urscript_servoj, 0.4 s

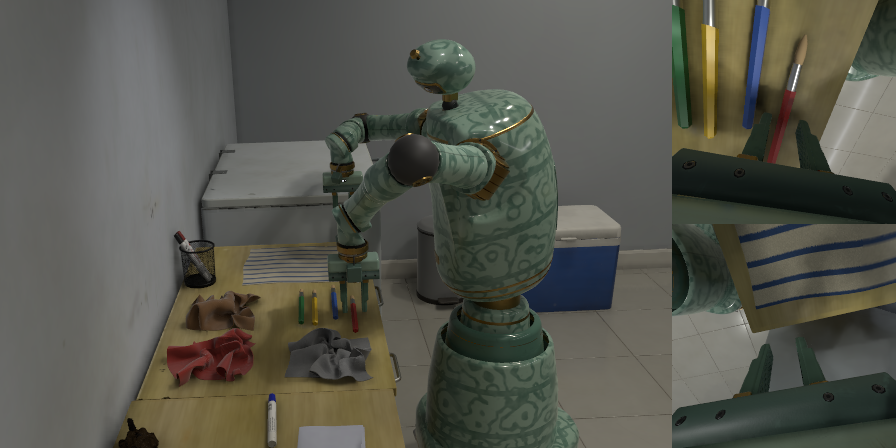R joints 91 56 -80 137 122 -117 29, 390 -208 831, 0 -1 -100, 100 -1 0, 30. L joints -40 127 29 133 101 -62 -3, 396 272 774, -1 -1 -100, -100 1 1, 32. Torso joints 188. Base. Camera 491 1752 1482, -4 -94 -33, -100 5 -3
servoj([1.5914, 0.9762, -1.3922, 2.3841, 2.1325, -2.0357, 0.5095]) # right
rq_move(185) # right
servoj([-0.6914, 2.2245, 0.5076, 2.3187, 1.7696, -1.0758, -0.0592]) # left
rq_move(181) # left
set_torso([0.188])
set_base([0.000, 0.000, 0.0000])

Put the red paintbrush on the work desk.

servoj([-0.7042, 2.2267, 0.5070, 2.3138, 1.7558, -1.0681, -0.0570]) # left
set_base([0.000, 0.000, 0.0002])
